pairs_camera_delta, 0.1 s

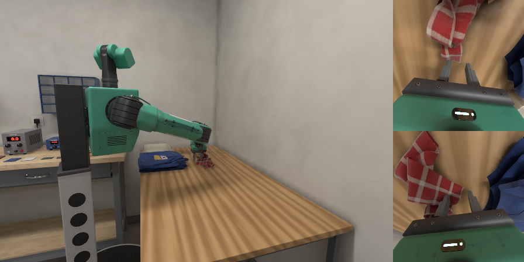R 9 222 1436, -8 92 38, -96 3 -28, 45. L 6 201 1601, -1 99 15, -96 3 -28, 35. Base. Camera 477, 1 -99 -15

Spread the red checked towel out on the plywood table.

R: position x=+0 y=+14 z=+2 rotation rx=+0.1 ry=+0.0 rz=-0.1 | L: position x=+0 y=+13 z=+2 | base forward=+0 left=+0 turn_left=+0.0
